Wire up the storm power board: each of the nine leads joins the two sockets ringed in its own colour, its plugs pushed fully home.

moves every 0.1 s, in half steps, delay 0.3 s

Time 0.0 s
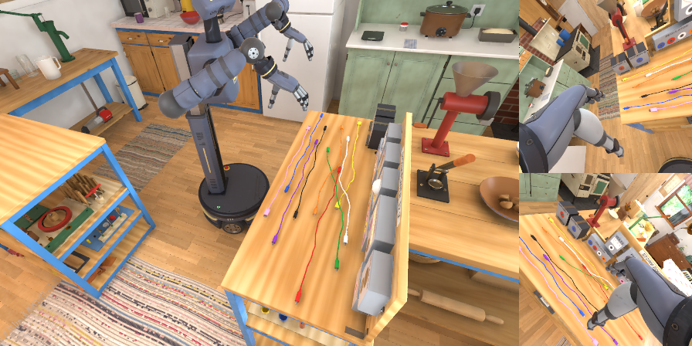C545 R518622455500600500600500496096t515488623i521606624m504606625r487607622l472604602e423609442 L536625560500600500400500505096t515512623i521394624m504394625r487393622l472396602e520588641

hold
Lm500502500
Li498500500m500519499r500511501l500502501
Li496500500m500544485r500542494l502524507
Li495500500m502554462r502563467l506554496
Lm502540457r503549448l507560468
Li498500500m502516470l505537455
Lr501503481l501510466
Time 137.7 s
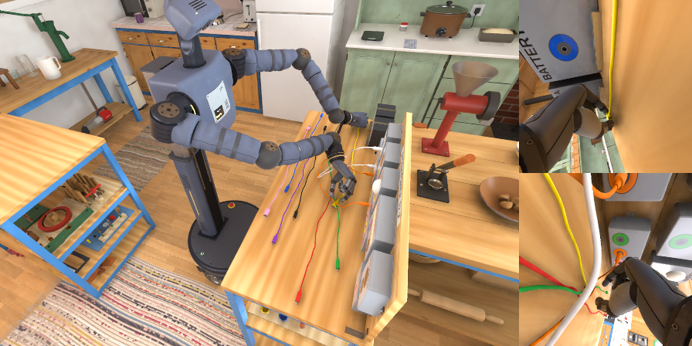C545 R564697410458565437584500445012t515526624i516564624m506543574r490540566l479539559e499643411 L617706539531557576407500537003t515465624i515439626m507455562r490458556l478459551e540625558

R499488498514500491500t500496501
hold
hold
R500500500
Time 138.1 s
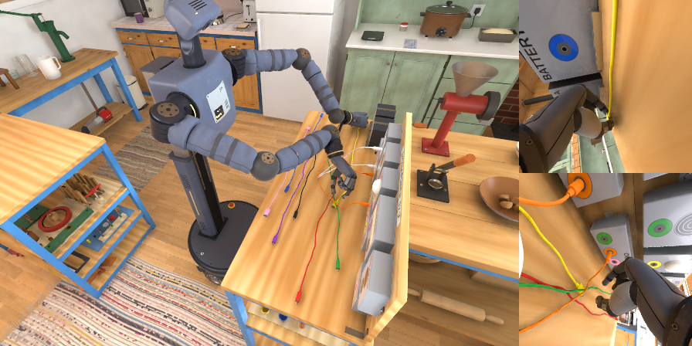C545 R563691410468580450584500445013t515527624i516567625m506543574r490540566l479539559e496642397 L617706539531557576407500537003t515465624i515439626m507455562r490458556l478459551e540625558

L500502500
R499500496501502502500 L501502497 B500500501
R500500494 L502502495 B500500504
R500500494500502500500 L503502490 B499500507
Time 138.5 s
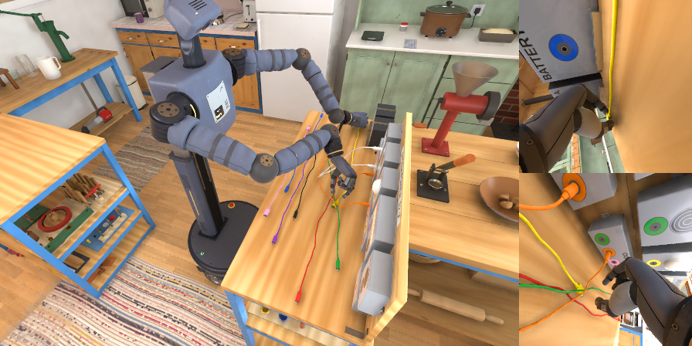C545 R563691410469582452584500445015t515525624i516568625m506543574r490540566l479539559e496642396 L617706539531557576407500537003t515465624i515439626m507455562r490458556l478459551e540625558

R499500492 L505502490498502501500 B498500509
R498500488500502500500 L508502487 B498500511
R497500484500504500500 L510502480500504500500 B498500514
R496500480500504500500 L512504473501504502500 B497500516
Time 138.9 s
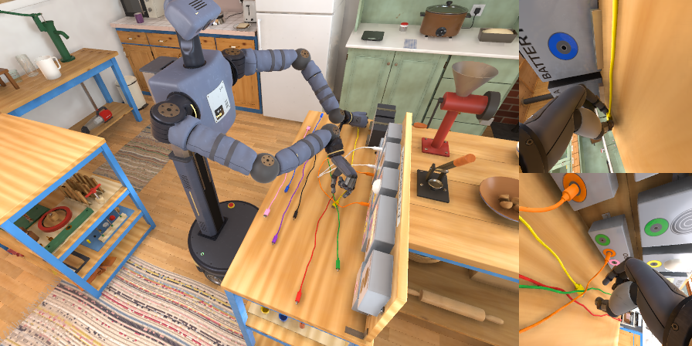C545 R564691411468582452584500445015t515525624i516568625m506543574r490540566l479539559e496642396 L617706539530557577407500536003t515465624i515439626m507455562r490458556l478459551e540625558

R494500475500504500500 L515502468501504502500t502485495i503518493r500499499 B497500518
R494500471500506500500 L516502462500506500500t502484494i503520492 B496500520
R493500467500506500500 L519502455500508500500 B496500521
R490500463500508500500 L522502451500508500500t502485495i503517494 B496500522
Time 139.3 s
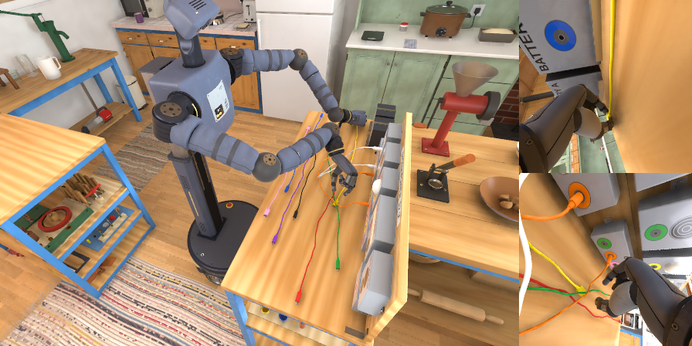C545 R565691413469582452584500446015t515525624i516568625m506543574r490540566l479539559e498642397 L616706542528557577406500534003t515465624i515439626m507455562r490458556l478459551e537626560

R488500458500508500500e490494467 L524502447500508500500t502483494i503518493 B496500522
R488500456500508500500 L526502443498508500500t502482494 B496500523
R489498455500508500500 L524502440498508502500 B496500524
R488502458500510500500 L525502440500508502500e515506450 B496500524
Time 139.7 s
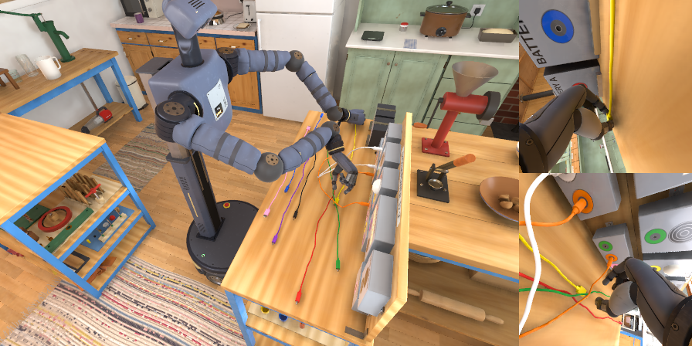C545 R566691415470582452585500447015t515525624i516568625m506543574r490540566l479539559e499643397 L615706545528557577406500533004t515466624i515440626m507455562r490457556l478459551e533628560

R488500455498510500500 L526502441500510500500e514504451 B496500523
R487500453500508500500 L527502439500510500500 B496500522
R486500454500508500500 L526502440500510500500 B496500522
R487500455500510500500 L525502441500508500500 B496500521
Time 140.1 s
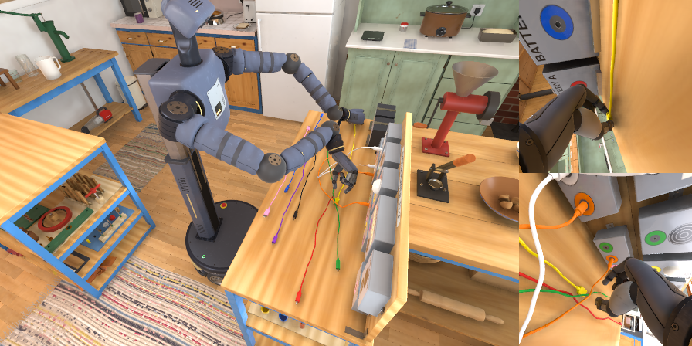C545 R566691415470582451585500448015t515525624i516568625m506543574r490540566l479539559e502642396 L615706546527557577405500533004t515466624i515440626m507455562r490457556l478459551e529629558

R488500457500510500500 L524502441500508500500 B497500519
R488500459500508502500 L521502444500508500500 B497500517
R489502461500508502500 L522502446500510500500 B497500516
R490502465500506500500 L519502449498508500500 B497500514
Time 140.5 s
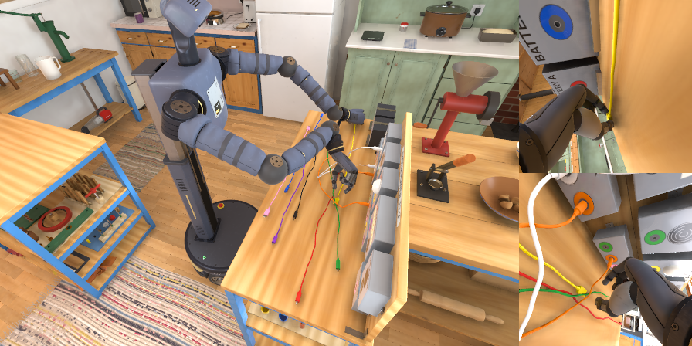C545 R566691415470582451585500448015t515525624i516568625m506543574r490540566l479539559e503642394 L615706546527557578405500533004t515466624i515440626m507455562r490457556l478459551e525632555

R489500468500506500500 L516502455498508500500 B498500511
R489500470498506500500 L515502459500506500500 B499500508
R491500476500504500500 L513502464500506500500e505502468 B499500506
R496500480500504500500 L509502472 B499500504
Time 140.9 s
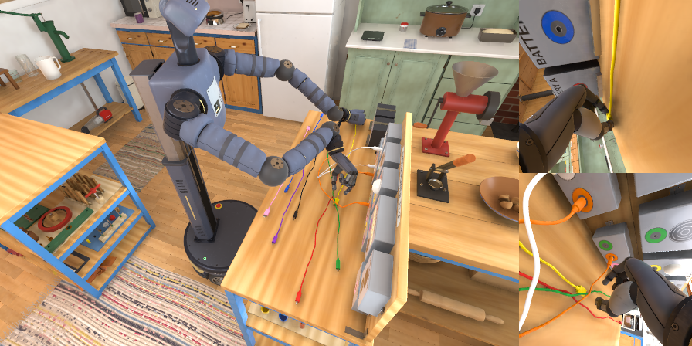C545 R565691414470582452585500447015t515525624i516568625m506543574r490540566l479539559e503643393 L615706544527557577406500533004t515466624i515440626m507455562r490457556l478459551e521634551

R496500486 L506502480500504500500
R496500490500502500500 L504502484
R498500492500502500500e500492492 L504502488
R498500494 L504502490498502500500
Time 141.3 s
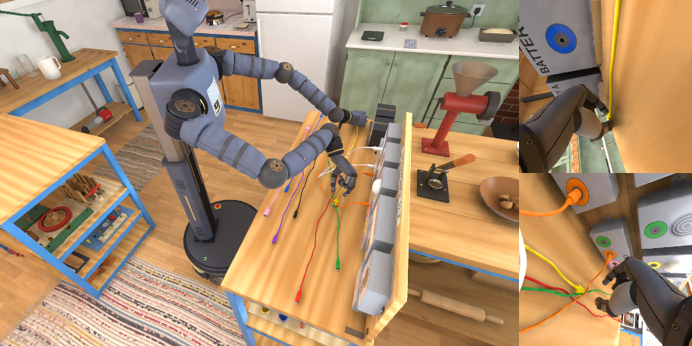C545 R564691411469582452584500446015t515525624i516568625m506543574r490540566l479539559e502643390 L616706541529557577406500535004t515466624i515440626m507455562r490457556l478459551e520635547

hold
R500502500
L500502500
hold
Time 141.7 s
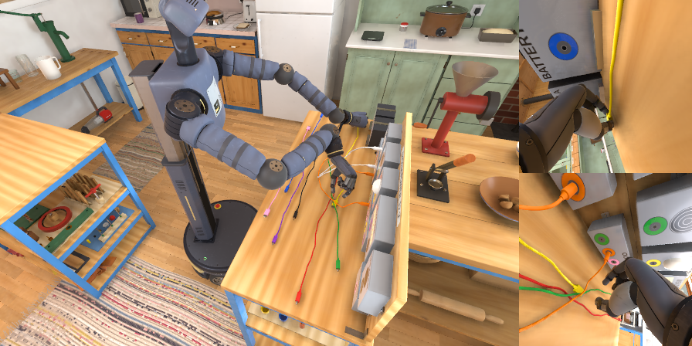C545 R563691410469582452583500445015t515525624i516568625m506543574r490540566l479539559e502642389 L617706539530557576407500536004t515466624i515440626m507455562r490457556l478459551e520636545

hold
R510520506488504508500 L500500500
R518540512476508518500
R522546518470508522500 Lt502485495i502515495
R520544516470508520500 Lt502490497i502510497
R514548512476506516500 Lt502488497i502512497
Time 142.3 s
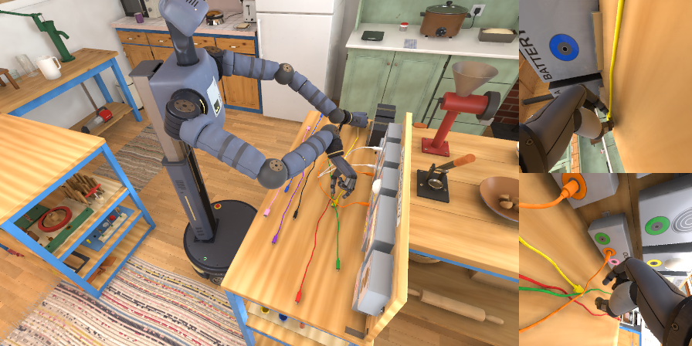C545 R564692410466580450583500444015t515525624i516568625m506543574r490540566l479539559e503643392 L617706538530557576407501537004t515466624i515440626m507455562r490457556l478459551e520636546

R510548508482504512500 Lt502486496i502514496
R496534506488502506500 Lt502484495i502516495
R482516502 Lt502486495i502514495
R478506492 Lt502484495i503516494
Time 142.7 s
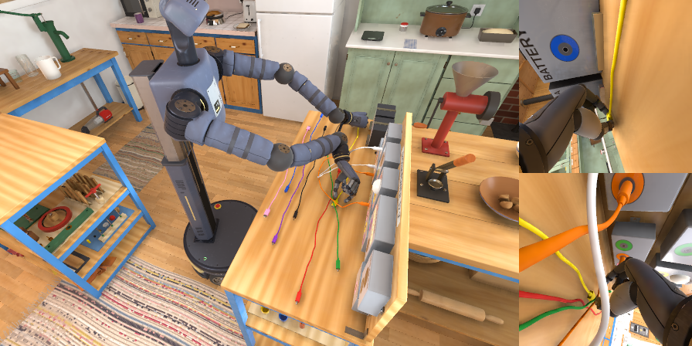C545 R567702413451562438579501439015t515525624i516568625m506543574r490540566l479539559e508646414 L617706538530558576407501537004t515466624i516440626m507455562r490457556l478459551e520635546

R482504484 Lt502486496i502514495
R490504486 Lt501492498i501509497
hold
Lm499500501r500500501
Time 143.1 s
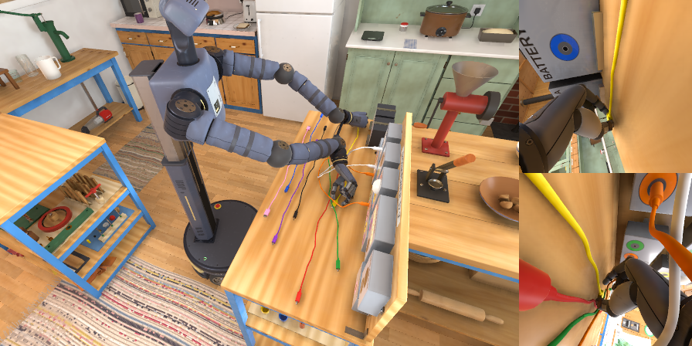C545 R565706413449557435579500438015t514526624i515569625m506543574r490540566l479539559e508649418 L617706539530558576407501537004t515466624i515439626m507455562r490457556l478459551e520635546

Lt502491497
Rt501503500i500497500
Rt501504500i500496500
R498502498
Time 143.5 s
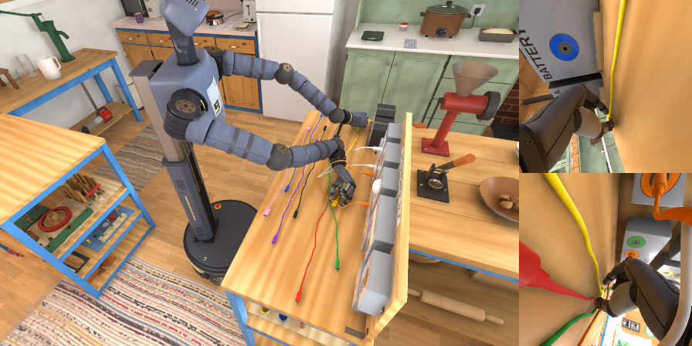C545 R564706412450557435579500438015t514526624i515568625m506543574r490540566l479539559e507649415 L617706539530558576407501537005t515467625i515439626m507455563r490457556l478459551e520635546

Rt501504500i500495500
Rt501504500i501495500
Rt501504500i501495500
Rt501504500i501493500
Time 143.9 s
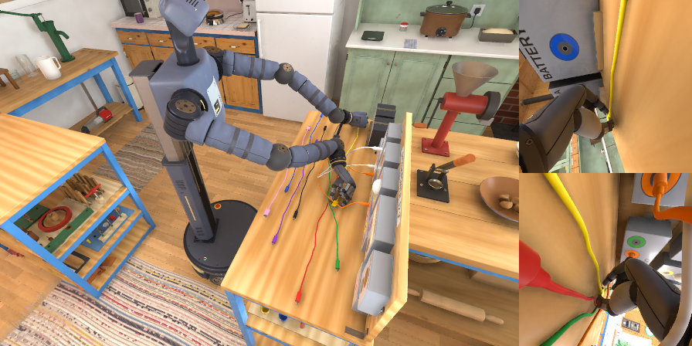C545 R564706412449557435579500438012t514528624i515567625m506543574r490540566l479539559e507649415 L617706539530557576407500537005t515467624i515439626m506455563r490457557l478459551e520635546

Rt501504500
Rt500504500i501492499
Rt501504499i502492498
Rt501511497i502485496m500500498r500500498l500500498
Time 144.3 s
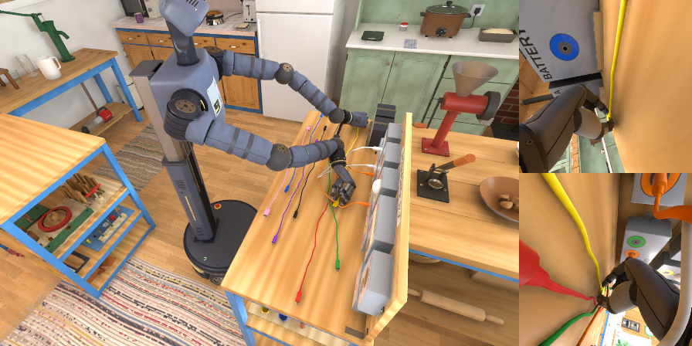C545 R564706412449557435579500438006t515532624i515563626m506543574r490540566l479539559e507649415 L617706539530558576407500537005t515467624i515439626m506455563r490457557l478459551e520635546

Rt502518494i504479492m500500497r500500497
Rt502518494i504478492m500500497r500500497l501500497
Rm500500497r500500497
Rm500500497r500500497l501501498
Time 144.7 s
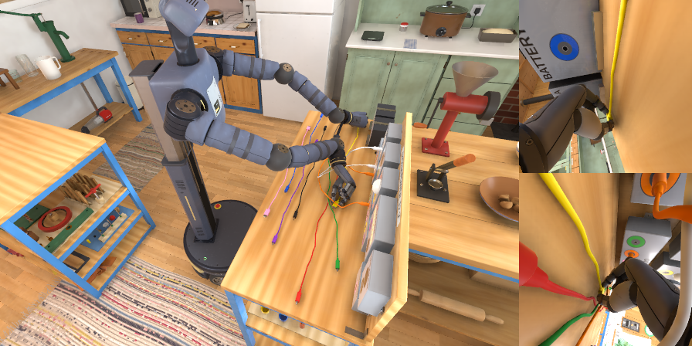C545 R564706412449557435579499438004t515533624i515561626m506543574r490540566l479539559e507649415 L617706539530557576407500537005t515467624i515439626m506455563r490457557l478459551e520635546

Rm500500497r500500497l500500498
Rm500500497r500500497l500500498
hold
Rm500500497r500501497l500501498
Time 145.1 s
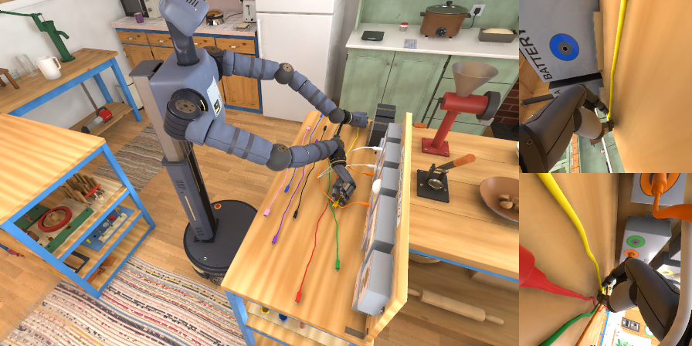C545 R564706412449557435579499438003t515534624i516560626m506544570r490540562l479540556e507649415 L617706539530557576407500537005t515467624i515439626m506455563r490457557l478459551e520635546

hold
Rm500500497l500501498
Rm500501498r499501499
hold
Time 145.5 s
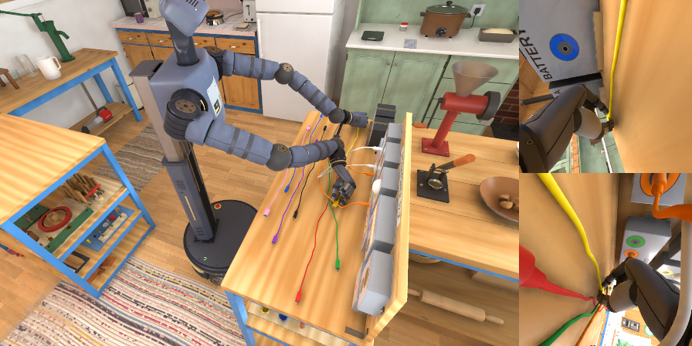C545 R564706412449557435579499438003t515534624i516560626m506544566r491540558l479540553e507649415 L617706539530557576407500537005t515467624i515439626m506455563r490457557l478459551e520635546

R502504504 L502498500
R518500524m500500499r500501499l500501499 L500480500
R533490543 L498460498
R525454540502496500500 L492446498500502500500
R504416520502490500500t502513496i502485495r500501499e515460452 L480440492500504500500
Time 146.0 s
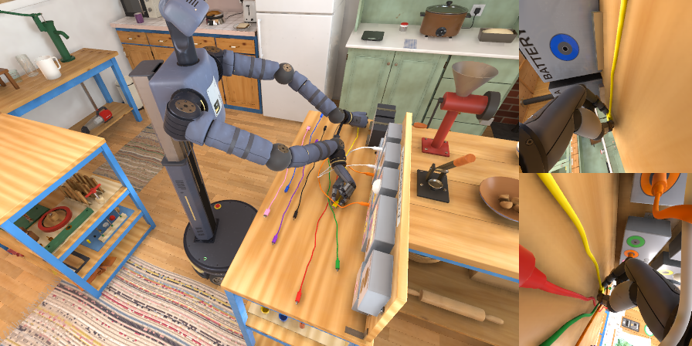C545 R564706412449557435578499438003t515534624i516560626m507545563r490541557l478541552e507649416 L617706539530558576407500537005t515467624i515439626m506455563r490457557l478459551e520635546

R484402502502480498500t501511497i501486496e517440408 L468434485500508500500t500490497i501510497
R472408496500474498500t502514496i502484494e515410406 L462436475500510500500
R470426496500468500500t501515495i502481493e509416420 L458440477502510500500t501488497i502512497
R474446504500466502500t502518494i503480492e499442436 L456446479500512500500t501486496i502513496r500499499
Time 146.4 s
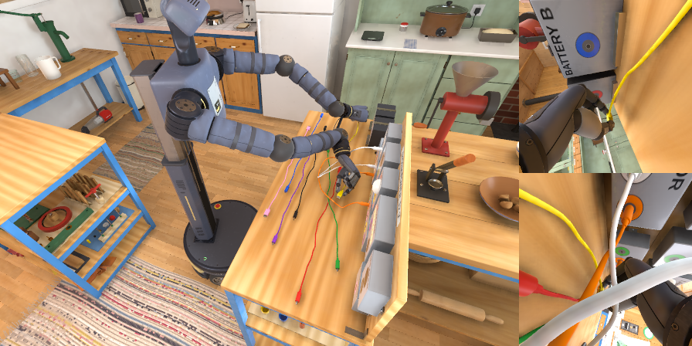C545 R569697419451557434581500441003t515534624i517560626m507545563r490542556l478542551e510644420 L615696538532558575408501538005t516467624i515439626m506455563r490457557l478459551e521627553

R482460510500464502500t502519493 L452450477500516500500t502485495i503515495
R488466510498464502500t502517494i503482493 L446454471500520502500t502484495i503517494e487456540
R488472508500462502500t501512497i502487496 L441462465500524502500t502482494i503519493
R488476510500462500500t501509498i502490497 L441470465500526500500m500500499
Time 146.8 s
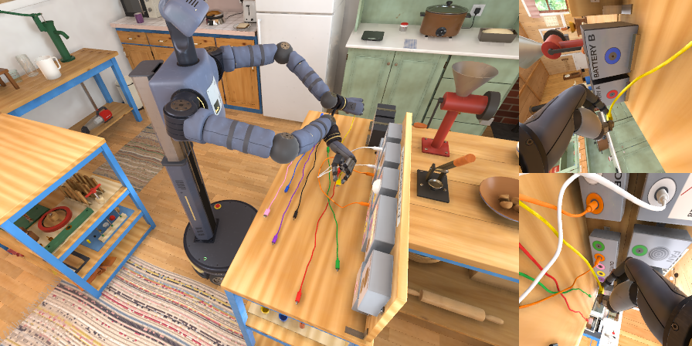C545 R564681419469558425592499461004t515533625i515559626m507545562r490543555l478542551e512628402 L606682533538557573411501546004t515466624i515439626m506455563r490457556l478459551e519617563

R490478510500464500500r500500501 L443480467500526500500
R494478512500464500500t501510497m500500501l500500501 L447480467500526500500
R494480510500462500500 L447482467500526502500e484480526
R492482508500462500500 L445482467500526502500t501487496i502514495e484480524
